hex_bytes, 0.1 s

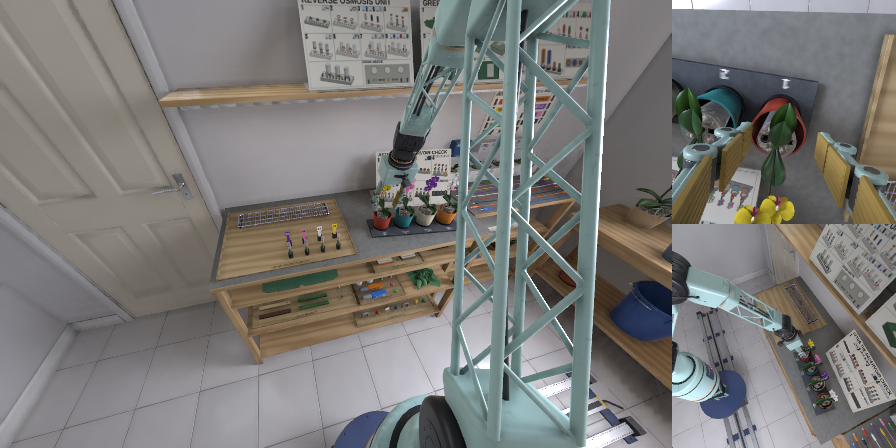R 220 577 813, -4 96 26, -99 0 -14, 78. Camera 744, 0 65 76, 100 0 0

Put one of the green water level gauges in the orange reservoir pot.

89B8A973B7F28127D38EF
